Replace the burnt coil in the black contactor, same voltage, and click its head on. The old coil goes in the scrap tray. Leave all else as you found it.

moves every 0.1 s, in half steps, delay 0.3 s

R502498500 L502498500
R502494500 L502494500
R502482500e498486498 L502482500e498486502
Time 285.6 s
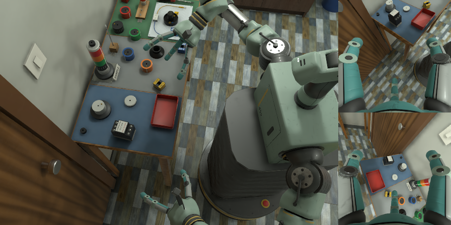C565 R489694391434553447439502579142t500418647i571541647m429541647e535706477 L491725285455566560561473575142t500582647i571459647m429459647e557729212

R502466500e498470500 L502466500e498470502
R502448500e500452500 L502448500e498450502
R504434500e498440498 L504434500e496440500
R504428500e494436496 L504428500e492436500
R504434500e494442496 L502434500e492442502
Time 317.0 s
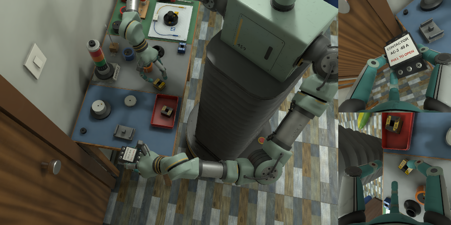C565 R479759416539586468433551555065t500460647i535520646m465520646e466690502 L454751317424561520526500597032t500557646i504494646m495494646e569724306

hold
hold
hold
R506516496
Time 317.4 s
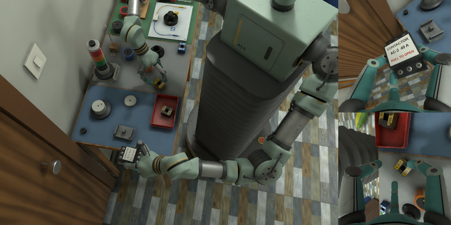C565 R479764417539587468433550555065t500460647i535520646m465520646e467693502 L454751317424561520526500597032t500557646i504494646m495494646e569723306

R510536492
R512550492
R510550494
R506542496
R504534498
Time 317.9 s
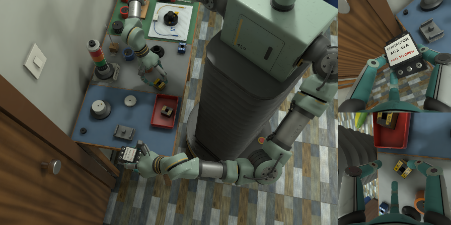C565 R479768416539587468433550555065t500460647i535520646m465520646e468696502 L454751317424561520526500597032t500557646i504494646m495494646e569723306

R504520500
hold
hold
hold
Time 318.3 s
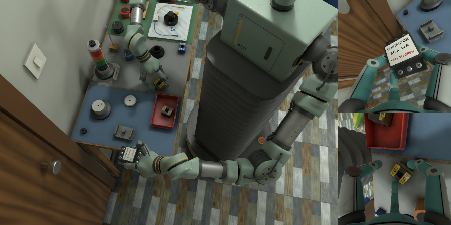C565 R480775415539587468433550555065t500460647i535520646m465520646e469702500 L454751317424561520526500597032t500557646i504494646m495494646e569724306

R502498500
hold
Rt500509499i493496500m507496500
Rt500513499i490494500m510494500
Rt500512500i490494500m510494500
Rt500501500i498499500m502499500
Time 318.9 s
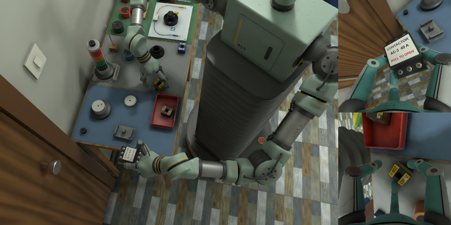C565 R480776415539587468433550555061t500462647i534519646m466520646e469704500 L454751317424561520526500597032t500557646i504494646m495494646e569724306

Rt500504499i494496498m506496498
Rt500507497i490494496m511494496
Rt500509497i488493496m512493496
Rt500506498i489495496m511495496
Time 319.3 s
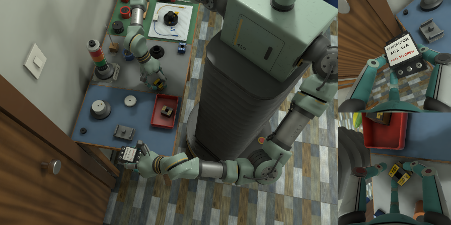C565 R480776415539587468433550555043t500471646i526515646m474515646e469704500 L454751317424561520526500597032t500557646i504494646m495494646e569724306

hold
Rt500501500
hold
hold
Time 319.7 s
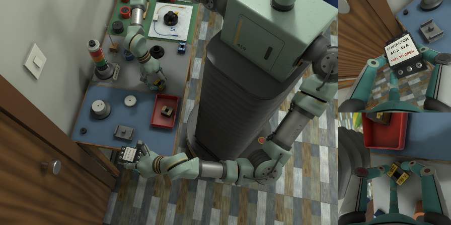C565 R480776415539587468433550555033t500480643i525510645m475510645e469704500 L454751317424561520526500597032t500557646i504494646m495494646e569724306

R504494500
R502490500
R502482500
R502472502
R504460502
R504450502
R498438490500498500500
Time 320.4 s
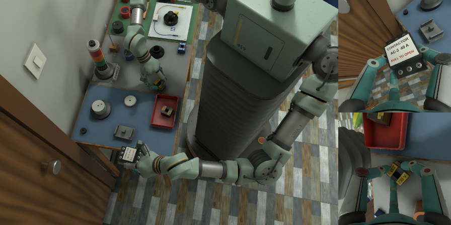C565 R480775415539587468433550555033t500480643i525510645m475510645e469702500 L454751317424561520526500597032t500557646i504494646m495494646e569724306

R484424472500494500500
R468420446500488500500
R449428420500482500500
R437442399500478500500
